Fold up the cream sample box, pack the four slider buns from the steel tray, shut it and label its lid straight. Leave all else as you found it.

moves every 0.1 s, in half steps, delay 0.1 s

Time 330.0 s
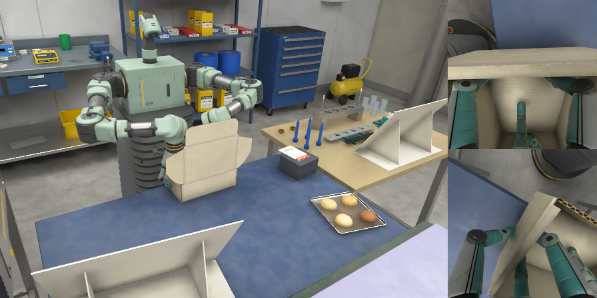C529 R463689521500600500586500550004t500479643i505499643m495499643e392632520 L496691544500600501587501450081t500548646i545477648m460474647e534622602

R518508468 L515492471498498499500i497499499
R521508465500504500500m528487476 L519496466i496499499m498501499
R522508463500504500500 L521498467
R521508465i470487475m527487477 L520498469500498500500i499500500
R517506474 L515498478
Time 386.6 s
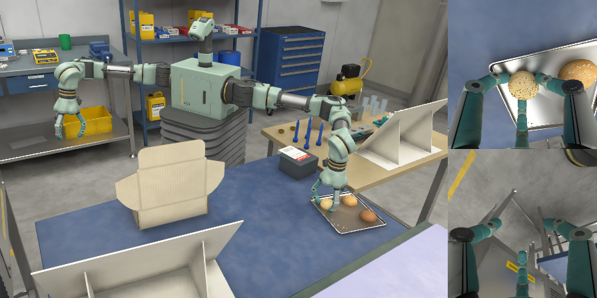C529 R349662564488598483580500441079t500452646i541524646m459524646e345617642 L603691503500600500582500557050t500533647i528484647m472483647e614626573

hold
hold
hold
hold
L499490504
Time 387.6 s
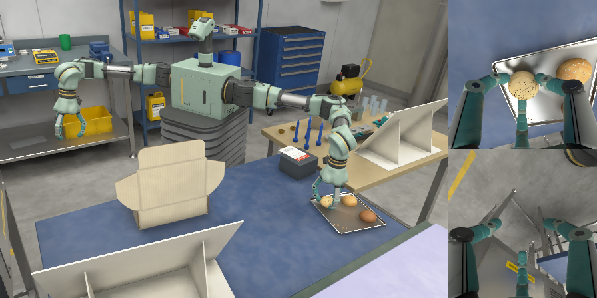C529 R349662564488598483580500441079t500452646i541524646m459524646e345617642 L603687503499600500583500556049t500533647i528484647m472483647e614626573

L499448502
hold
hold
hold
hold
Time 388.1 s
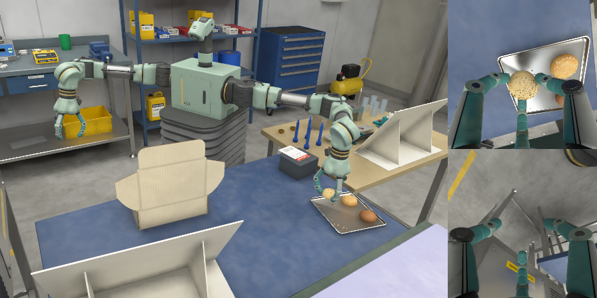C529 R348662564488598483580500441079t500452646i541524646m459524646e345617642 L603679503499600500582500557049t500533647i528484647m472483647e614624573

hold
L499496504
hold
hold
hold
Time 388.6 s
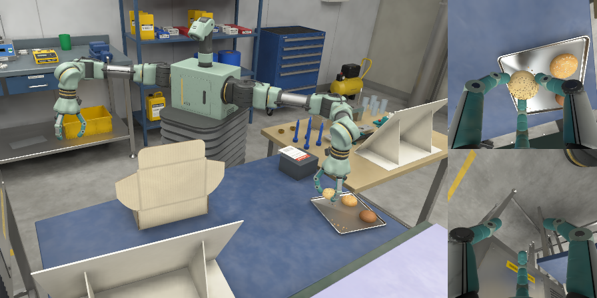C529 R349662564488598483580500441079t500452646i541524646m459524646e345617642 L603679503500600500583500556049t500533647i528484647m472483647e614624573

L495460503
L482430505498502499500e496496486
L448424507498506499500
L412444512499512497500
L385468514499514497500
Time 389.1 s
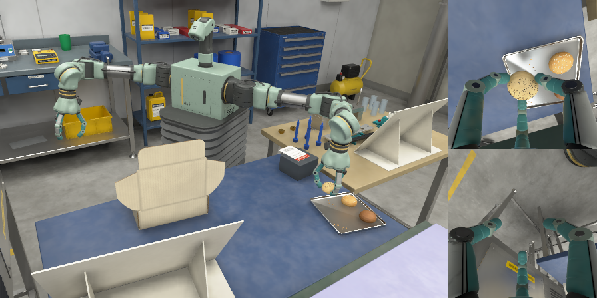C529 R349662564487598483580500441079t500452646i541524646m459524646e345617642 L598671503500600499584501555049t500533647i528484647m472483647e613624571

L367484515499518497500
L361492517498518499500
L358496519498518499500
L358496519498518499500
L358496519500518500500
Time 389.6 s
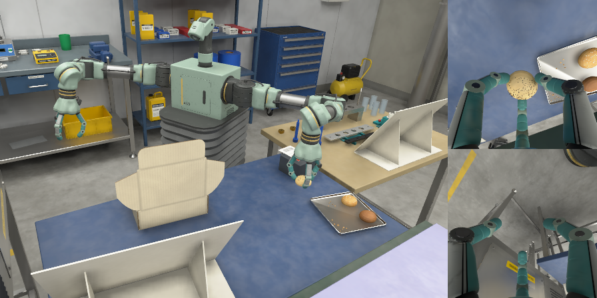C529 R348662564488598483580500441079t500452646i541524646m459524646e345617642 L572668506502600498589499545049t500533647i528484647m472483647e609624563

L360496519500518500500
L360498519500520500500
L360498519498520499500
L358498519498520499500e425500410
L358496519498518499500e414498406
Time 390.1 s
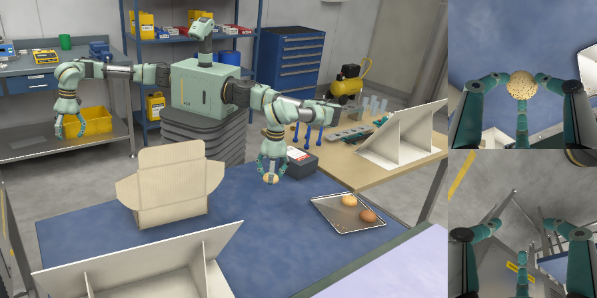C529 R348662564488598483580500441079t500452646i541524646m459524646e345617642 L544668509502600497595499533049t500533647i528484647m472483647e598624547

L359496517498518499500e404496405
L359496517498518499500e396494409
Re501504498 L361496517498518499500e387498412
L362496512498518499500
L363496501498518499500
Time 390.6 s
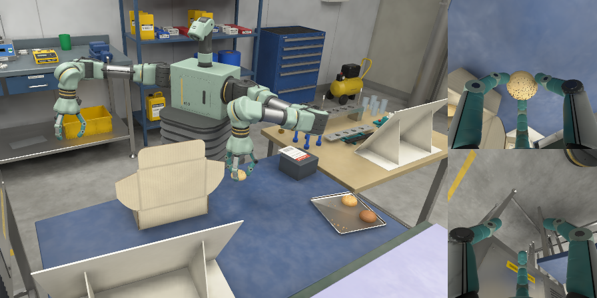C529 R348662564488598483580500441079t500452646i541524646m459524646e345618642 L518668511503600496598498522049t500533647i528484647m472483647e583624532

L368496480498518499500
L373498458498518499500
L378498441498520499500
L380498433498520499500
L382496430498520499500
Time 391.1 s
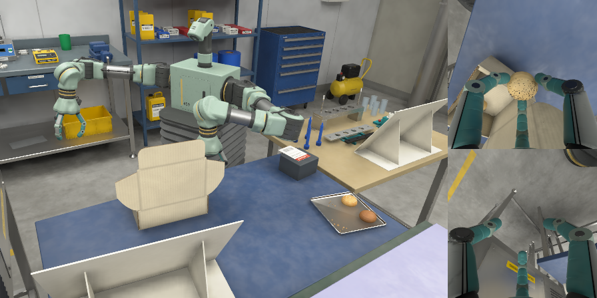C529 R348662564488598483580500441079t500452646i541524646m459524646e345617642 L489668505503600495600497508049t500533647i528484647m472483647e553622517

L382496428496518499500
L382496428496518499500
L386500429496518499500
L402512438496516501500
L425530451497512501500
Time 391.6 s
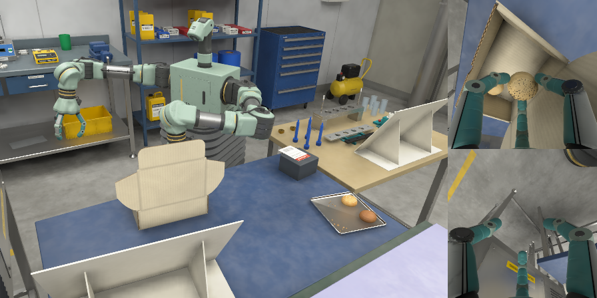C529 R348662564488598483580500441079t500452646i541524646m459524646e345617642 L465668490504600493600496495049t500533647i528484647m472483647e528619514

L455554471497508501500
L479572485
L495580494
L500578500
L501570503
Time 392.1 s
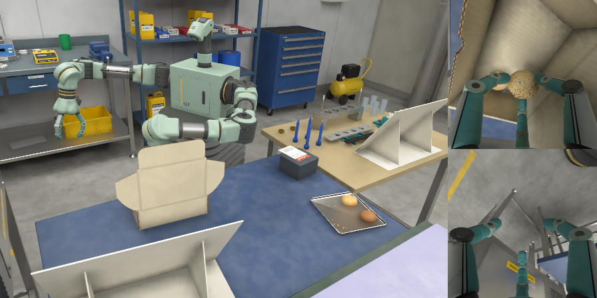C529 R348662564488598483580500441079t500452646i541524646m459524646e345617642 L457679485504600492599496491049t500533647i528484647m472483647e522625514

L501558503
L501538503
hold
hold
hold
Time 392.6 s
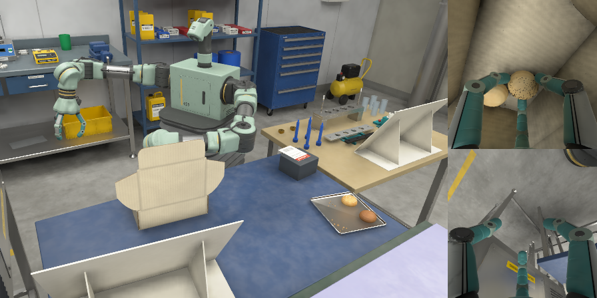C529 R348662564488598483580500441079t500452646i541524646m459524646e345617642 L457690485503600492599496491049t500533647i528484647m472483647e522633514

hold
hold
hold
L504498501
L506498500
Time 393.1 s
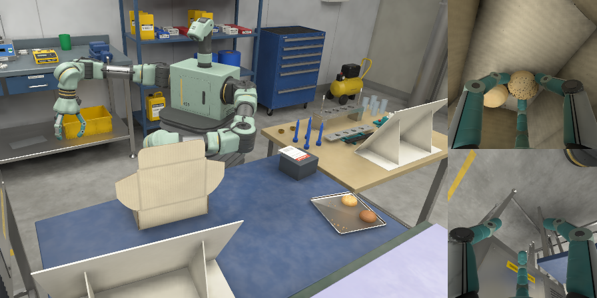C529 R348662564488598483580500441079t500452646i541524646m459524646e345617642 L457690485503600492599496490049t500533647i528484647m472483647e522633514

hold
hold
hold
hold
hold
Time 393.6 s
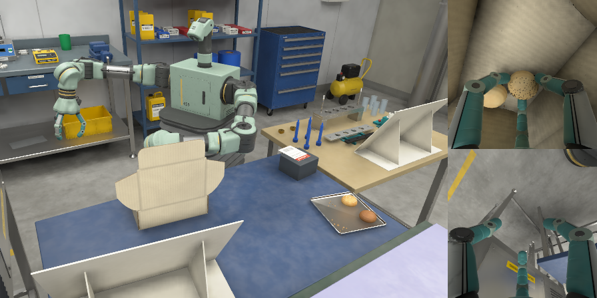C529 R348662564488598483580500441079t500452646i541524646m459524646e345617642 L458690485503600492599496490049t500533647i528484647m472483647e522633514

hold
hold
hold
Lt500508500i507496500m493497500
Lm493496500
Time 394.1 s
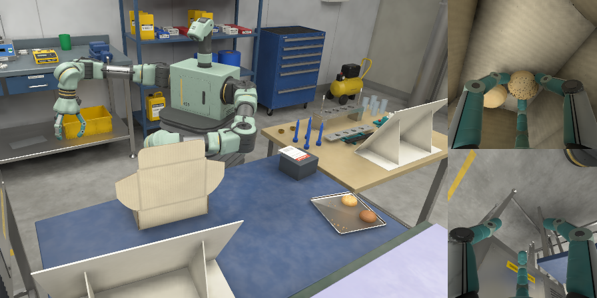C529 R348662564488598483580500441079t500452646i541524646m459524646e345617642 L458690485503600492599496491049t500533647i528484647m472483647e522633514

L501496503
hold
hold
L502490501
L502466501i501499500
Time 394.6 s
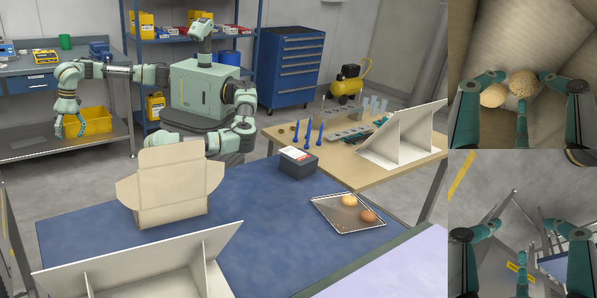C529 R348662564488598483580500441079t500452646i541524646m459524646e345617642 L458690485503600492599496491065t500541647i535480647m465479647e522633514

L504434501
L503402503
L508386507
L533400523500504500500
L563426541502506501500
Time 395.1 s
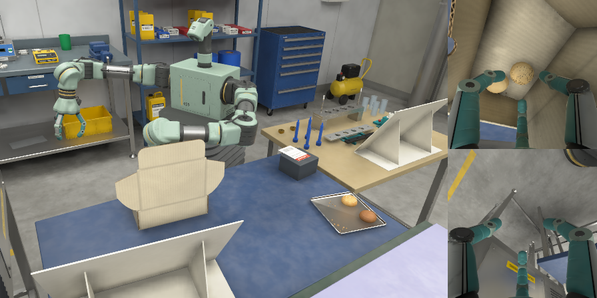C529 R348662564488598483580500441079t500452646i541524646m459524646e345617642 L458675485503600492599496490066t500541647i536479647m465479647e524622514

L597458559503510499500
L618480572502514501500
L630492580503516499500
L635498586504516501500
L636498588504516499500
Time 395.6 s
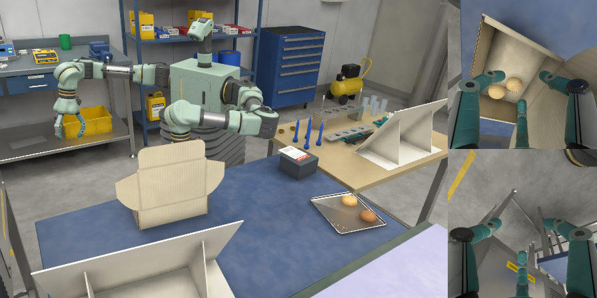C529 R348662564488598483580500441079t500452646i541524646m459524646e345617642 L478668498502600492598496482066t500541647i536479647m465479647e548620516

L636500587504516499500
L639500571504516499500
L644500555504516499500
L649500532504516499500
L655500515503516499500
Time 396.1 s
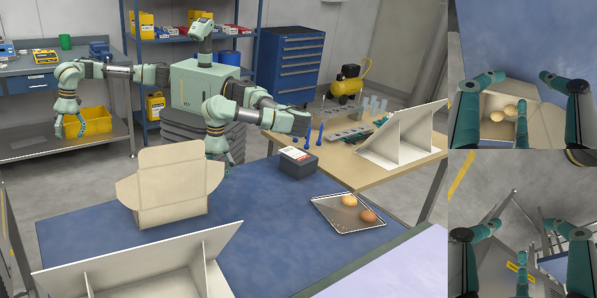C529 R348662564488598483580500441079t500452646i541524646m459524646e345617642 L505668512501600494596497471066t500541647i536479647m465479647e576622527

L658502503503516499500
L657502499503516499500
L657502499503516499500
L657502499503514499500
L658500497503514499500
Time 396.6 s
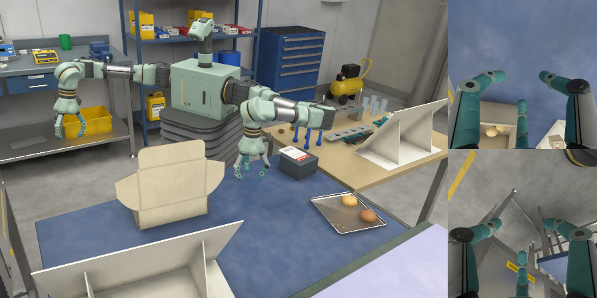C529 R348662564488598483580500441079t500452646i541524646m459524646e345617642 L537669512501600496592498461066t500541647i536479647m465479647e600624548

L658500497502516501500
L658500497502516501500
L659502499503516499500
L659502499503516499500
L657500499503516499500
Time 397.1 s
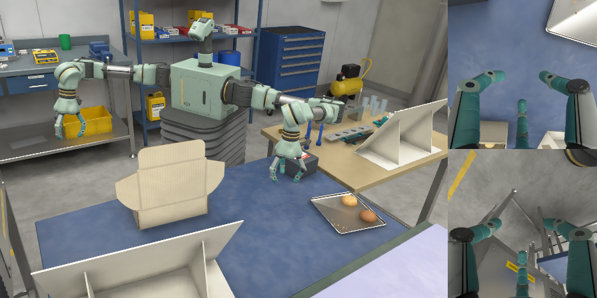C529 R349662564488598483580500441079t500452646i541524646m459524646e345617642 L568670511500600497587499451066t500541647i536479647m465479647e612626568

L658500497501516498500
L657500499501516498500e519494548
L658500497501516498500e511494537
L657500499501516498500
L654504498501516498500
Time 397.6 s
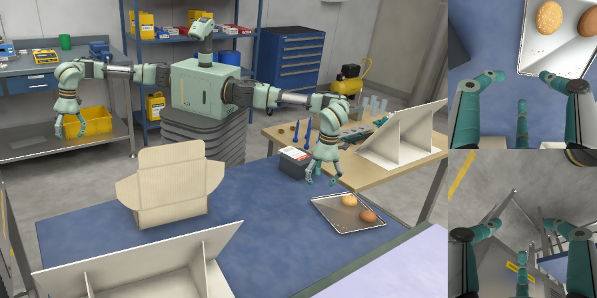C529 R349662564488598483580500441079t500452646i541524646m459524646e345617642 L600670510499600499581500442066t500541647i536479647m465479647e616624579

L643508498501516498500
L607532500501512498500
L566554502501508498500
L531550501
L512530502
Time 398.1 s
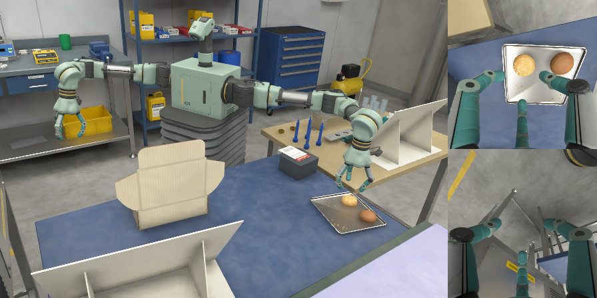C529 R349662564488598483580500441079t500452646i541524646m459524646e345617642 L623676510499600500576501435066t500541647i536479647m465479647e616623579

hold
hold
hold
hold
hold
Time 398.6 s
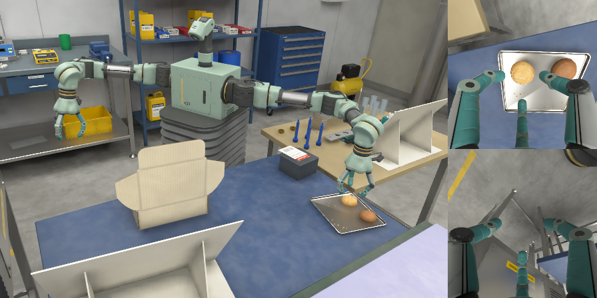C529 R348662564488598483580500441079t500452646i541524646m459524646e345617642 L624679509500600500576500435066t500541647i536479647m465479647e616624579

hold
L497496503
hold
hold
hold
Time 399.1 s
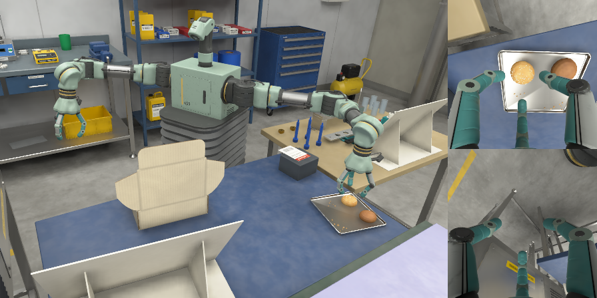C529 R349662564488598483580500441079t500452646i541524646m459524646e345617642 L624679509500600500576500435066t500541647i536479647m465479647e616624580

hold
L499496502
Le499508496
hold
hold
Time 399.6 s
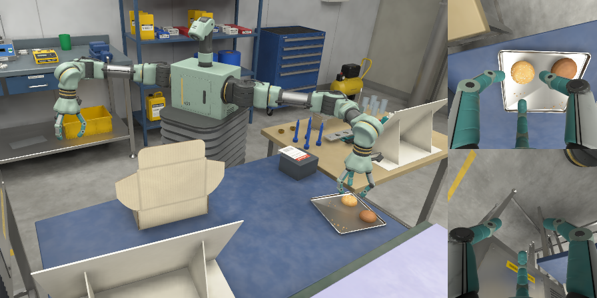C529 R349662564488598483580500441079t500452646i541524646m459524646e345617642 L624679509500600500576500435066t500541647i536479647m465479647e616624579

hold
hold
hold
hold
L495514503500510500500
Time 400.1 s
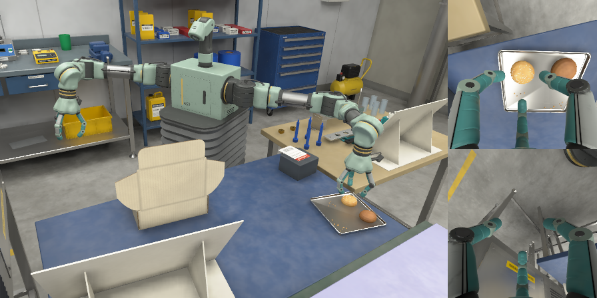C529 R349662564488598483580500441079t500452646i541524646m459524646e345617642 L624679509500600500576500435066t500541647i536479647m465479647e616625579

L493530502500518500500
L495544503
L497546503500510500500
L499546504
L497542503
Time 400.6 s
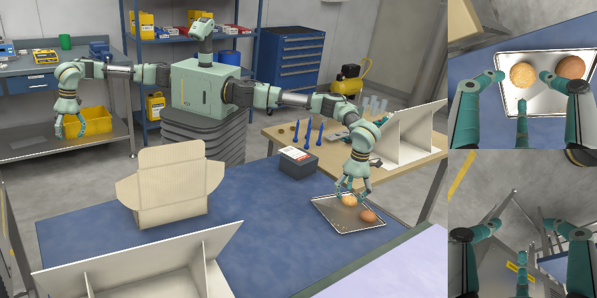C529 R349662564488598483580500441079t500452646i541524646m459524646e345617642 L623686509500600500571500429066t500541647i536479647m465479647e616626579

L499528502
L499514502
hold
hold
hold
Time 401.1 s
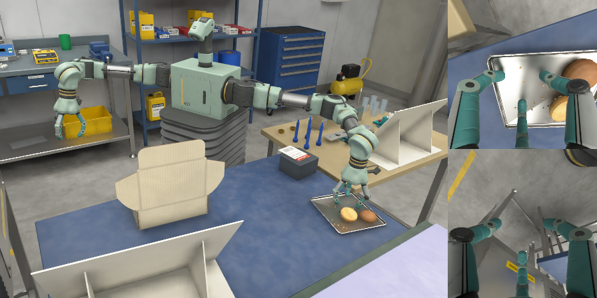C529 R349662564488598483580500441079t500452646i541524646m459524646e345617642 L623691509500600500570500429066t500541647i536479647m465479647e616627579

Lt500496500i497502500m503502500
hold
Lm502503500
Lt500498500i497502500m502503500
Lm502503500
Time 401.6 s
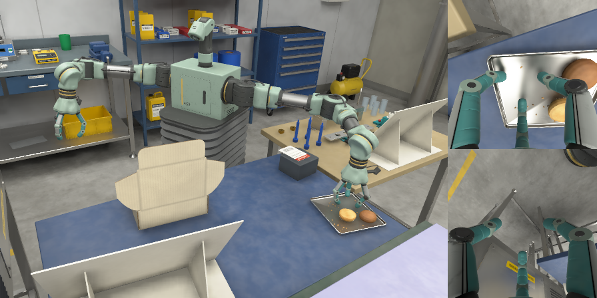C529 R348662564488598483580500441079t500452646i541524646m459524646e345617642 L623691509500600500570500429060t500537647i533481647m467481647e616627579

Lm503502500
hold
Lm502499500
Lm501498500
hold
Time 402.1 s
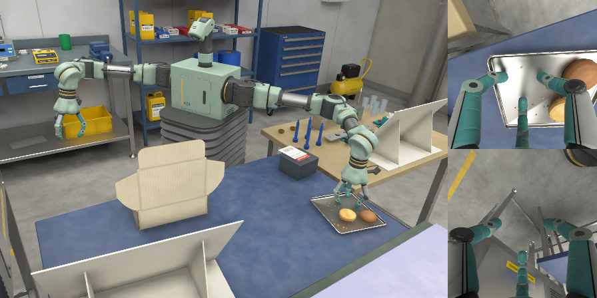C529 R349662564488598483580500441079t500452646i541524646m459524646e345617642 L623691509500600500570500429055t500536647i531482647m470483647e616627579

hold
Lt500497499i497501499m503502499
hold
Lt500497500
Li499501500m501501500
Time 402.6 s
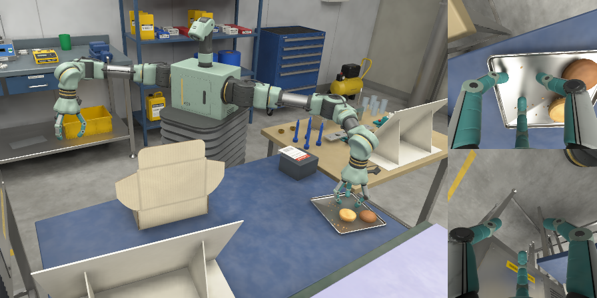C529 R349662564488598483580500441079t500452646i541524646m459524646e345617642 L623691509500600500570500429051t500534646i529483646m472483646e616627579

hold
Lt500499500i499501500
Lm499500500
hold
hold
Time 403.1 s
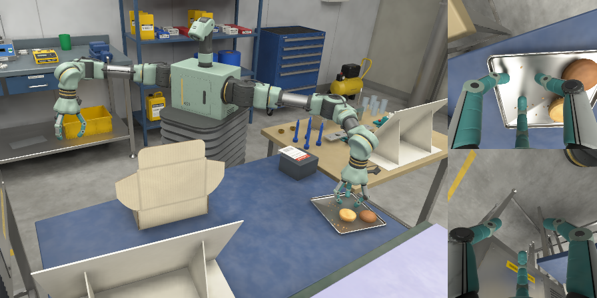C529 R349662564488598483580500441079t500452646i541524646m459524646e345617642 L623691509500600500570500429048t500532647i528484646m473484646e616627579

L499488502
L499480502
L499470502
L499460504
L499446504e501492498
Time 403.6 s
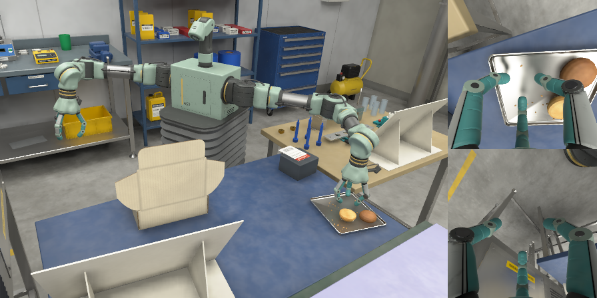C529 R349662564488598483580500441079t500452646i541524646m459524646e345617642 L623688509500600500570500429049t500532647i528484646m472484646e616626580

L499438504
L499448502
hold
hold
hold
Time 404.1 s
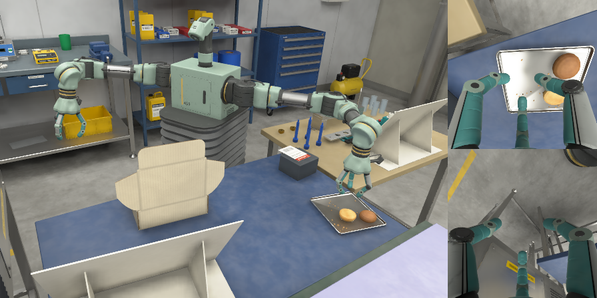C529 R348662564488598483580500441079t500452646i541524646m459524646e345617642 L623680510500600500570500429049t500532647i528484646m472484646e616624579

hold
hold
hold
hold
hold
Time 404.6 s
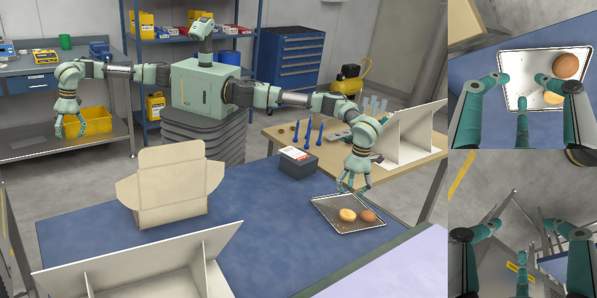C529 R349662564488598483580500441079t500452646i541524646m459524646e345617642 L623679509500600500570500429049t500532647i528484646m472484646e616624579

hold
hold
hold
hold
hold
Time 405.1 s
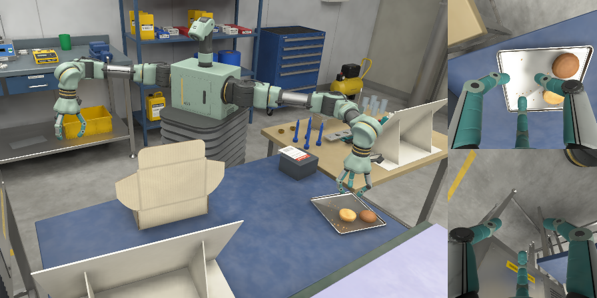C529 R349662564488598483580500441079t500452646i541524646m459524646e345617642 L623679509500600500570500429049t500532647i528484646m472484646e616624579

hold
hold
hold
hold
hold
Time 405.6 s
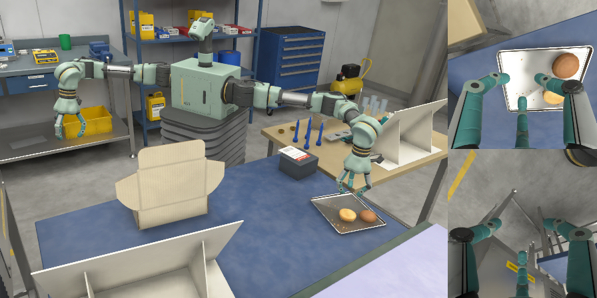C529 R349662564488598483580500441079t500452646i541524646m459524646e345617642 L623679509500600500570500429049t500532647i528484646m472484646e616624579

hold
hold
hold
hold
hold
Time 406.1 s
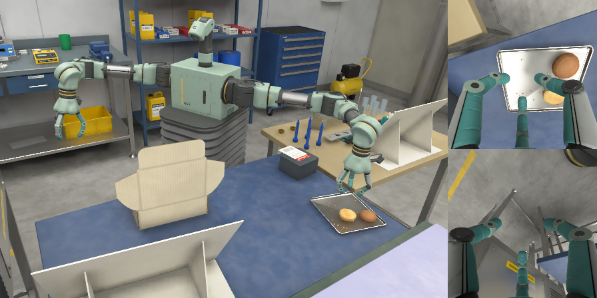C529 R349662564488598483580500441079t500452646i541524646m459524646e345617642 L623679509500600500570500429049t500532647i528484646m472484646e616624579

hold
hold
hold
hold
hold
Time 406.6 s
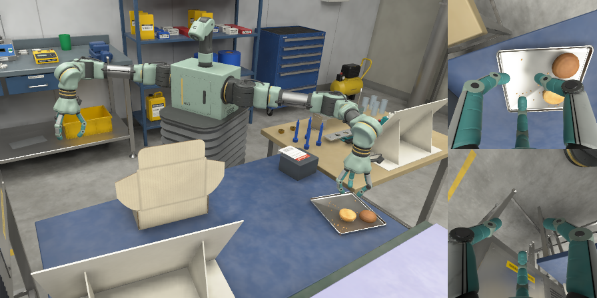C529 R349662564488598483580500441079t500452646i541524646m459524646e345617642 L623679509500600500570500429049t500532647i528484646m472484646e616624579

hold
hold
hold
hold
hold
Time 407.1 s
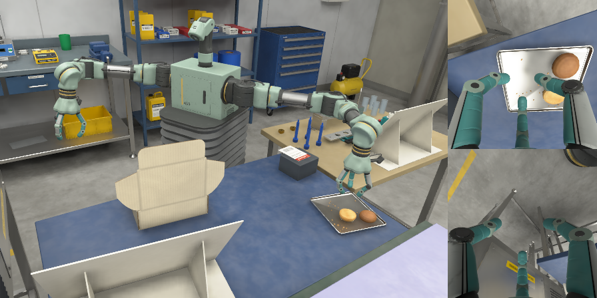C529 R349662564488598483580500441079t500452646i541524646m459524646e345617642 L623679509500600500570500429049t500532647i528484646m472484646e616624579

hold
hold
hold
hold
hold
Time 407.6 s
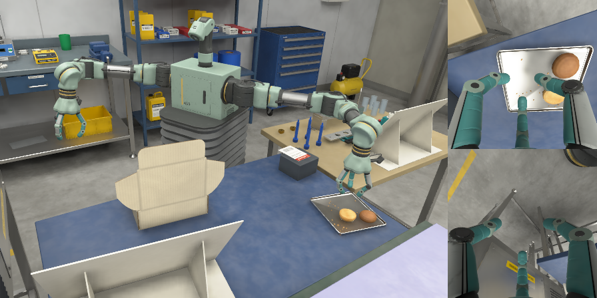C529 R349662564488598483580500441079t500452646i541524646m459524646e345617642 L623679509500600500570500429049t500532647i528484646m472484646e616624579

hold
hold
hold
hold
hold
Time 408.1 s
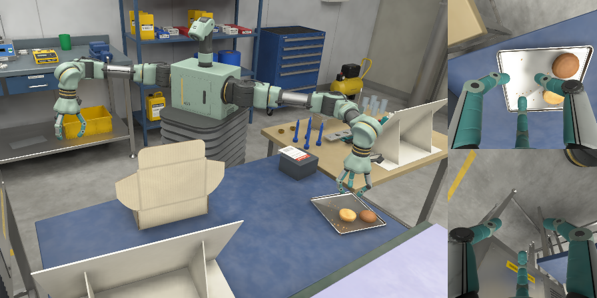C529 R349662564488598483580500441079t500452646i541524646m459524646e345617642 L623679509500600500570500429049t500532647i528484646m472484646e616624579

hold
hold
hold
hold
hold
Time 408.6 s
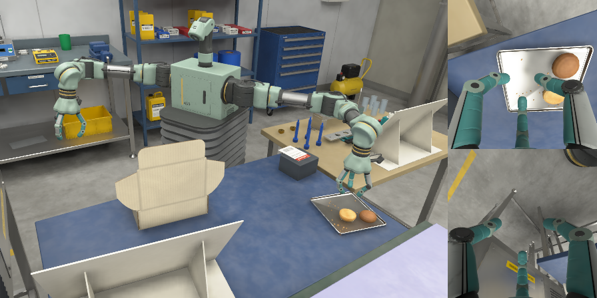C529 R349662564488598483580500441079t500452646i541524646m459524646e345617642 L623679509500600500570500429049t500532647i528484646m472484646e616624579

hold
hold
hold
hold
hold
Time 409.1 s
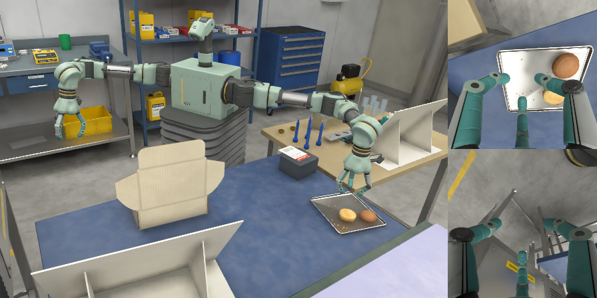C529 R349662564488598483580500441079t500452646i541524646m459524646e345617642 L623679509500600500570500429049t500532647i528484646m472484646e616624579

hold
hold
hold
hold
hold
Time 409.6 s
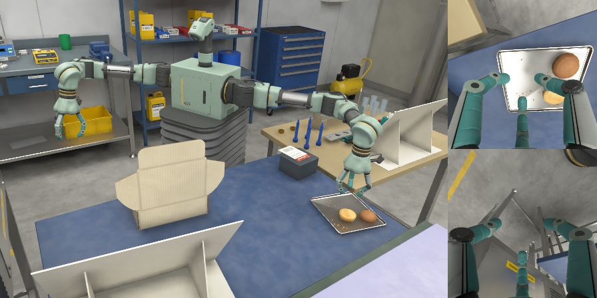C529 R349662564488598483580500441079t500452646i541524646m459524646e345617642 L623679509500600500570500429049t500532647i528484646m472484646e616624579

hold
hold
hold
hold
hold
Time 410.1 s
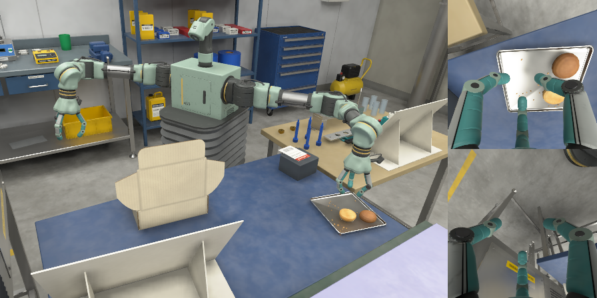C529 R349662564488598483580500441079t500452646i541524646m459524646e345617642 L623679509500600500570500429049t500532647i528484646m472484646e616624579

hold
hold
hold
hold
hold
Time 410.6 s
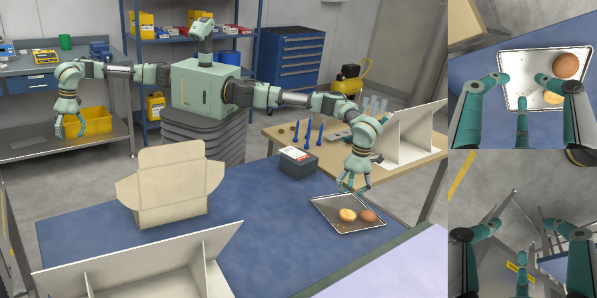C529 R349662564488598483580500441079t500452646i541524646m459524646e345617642 L623679509500600500570500429049t500532647i528484646m472484646e616624579

hold
hold
hold
hold
hold
